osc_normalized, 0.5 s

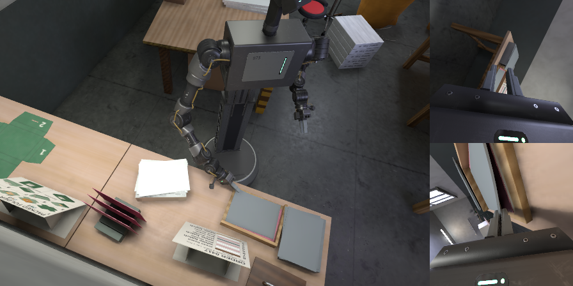R 507 -132 52, 60 65 -46, -36 -29 -89, 4. L 259 300 209, 86 0 -50, 50 0 86, 22. Base. Camera 963 -454 1386, -50 16 -85, 17 98 8

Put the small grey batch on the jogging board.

[0.079, 0.044, 0.008, 0.002, 0.002, -0.051, 1.00, 0.000, 0.000, 0.000, 0.000, 0.000, 0.000, 0.60, 0.000, 0.000, 0.000]
